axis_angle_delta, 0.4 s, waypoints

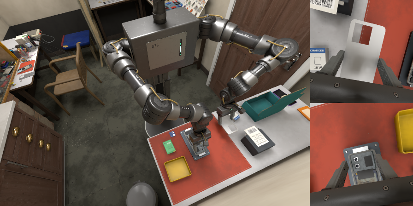R 550 27 74, 36 0 -93, 1 -100 0, 62. L 470 246 104, 32 0 -95, 1 -100 0, 75. Base. Camera 744 -252 940, -57 13 -81, 35 93 -9

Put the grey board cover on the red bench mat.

right position: 0.0 0.0 -2.8; rotation: 0.61 -0.23 0.76 0.4
left position: 0.0 0.0 -0.1; rotation: -0.21 -0.19 -0.96 0.5; gripper: 6.4
base: 0.0 0.0 0.0
